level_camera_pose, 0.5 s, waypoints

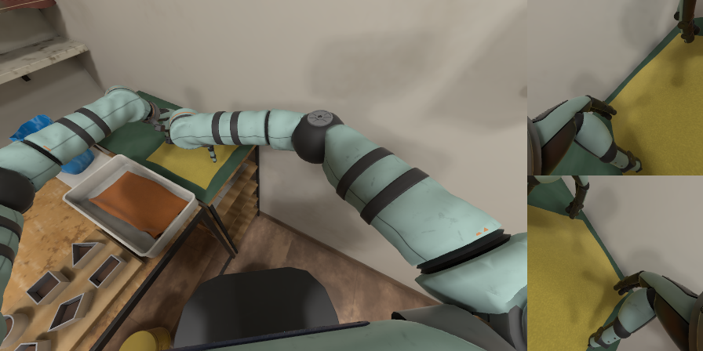R -143 455 409, 7 100 0, 26 -1 97, 76, tips 12 -5 104, 18 83 105, 4 83 105. L -313 454 495, -5 100 4, -35 2 -94, 75, tips 13 4 104, 18 -83 106, 3 -83 105. Base. Camera 496, 1 83 55, 100 -2 0
R464614352507600500526499597076t500500500i500500500m500500500 L422613374495600504465502406075t500500500i500500500m500500500 B500500500

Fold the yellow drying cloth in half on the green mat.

R462621352507600499530499595076 L419621374495600504466502406075
